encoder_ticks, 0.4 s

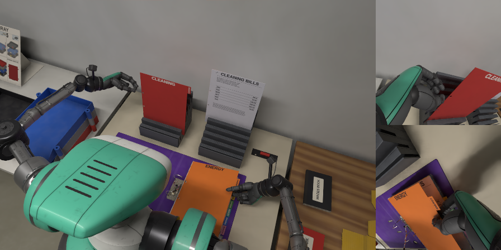R joints 23 74 -27 102 113 -75 77, 405 -250 66, -28 93 -23, 24 -17 -96, 0, tips 15 39 124, 17 54 126, 4 50 124, -10 41 58, -20 37 55. L joints 92 72 -85 85 145 -35 11, 626 271 248, 8 -90 -43, -99 -10 3, 7, tips 15 -36 124, 24 -58 125, 6 -58 125, -9 -40 65, -21 -39 60. Torso joints 202. Base. Camera -153 -252 1137, 59 20 -78, 35 -94 2
2314,2893,1737,3213,3331,1196,2930,0,15,39,124,17,54,126,4,50,124,-10,41,58,-20,37,55,3090,2863,1081,3016,3699,1647,2176,7,15,-36,124,24,-58,125,6,-58,125,-9,-40,65,-21,-39,60,202,0,0,2048

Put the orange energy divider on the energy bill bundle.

2376,2928,1695,3335,3111,1169,3212,6,15,35,124,16,58,126,4,56,124,-9,41,60,-20,37,56,3090,2863,1081,3016,3698,1647,2176,7,15,-36,124,24,-57,126,6,-58,125,-10,-40,65,-21,-39,60,202,0,0,2048
